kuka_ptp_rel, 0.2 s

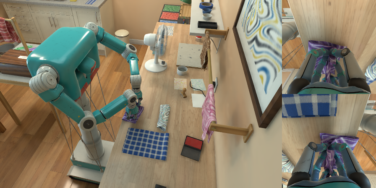R joints 30 3 -35 86 23 -100 -89, 412 -49 948, 4 9 -100, -71 70 4, 5, tips 0 -9 121, 5 0 119, 0 9 121, -10 0 121. L joints 50 26 -69 91 55 -80 -63, 409 75 947, 4 -9 -100, 70 72 -3, 5, tips 0 10 122, 7 0 120, 0 -8 121, -11 0 122. Torso joints 653. Base. Camera 669 -909 2011, -16 71 -69, 98 22 -1

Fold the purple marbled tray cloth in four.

R: PTP_REL {A1 -0.02, A2 -0.22, A3 0.30, A4 -0.71, A5 -0.07, A6 0.03, A7 0.58}
R: GRIP(0.0)
L: PTP_REL {A1 0.43, A2 -0.61, A3 0.01, A4 -2.02, A5 1.06, A6 0.58, A7 -2.45}
L: GRIP(0.0)
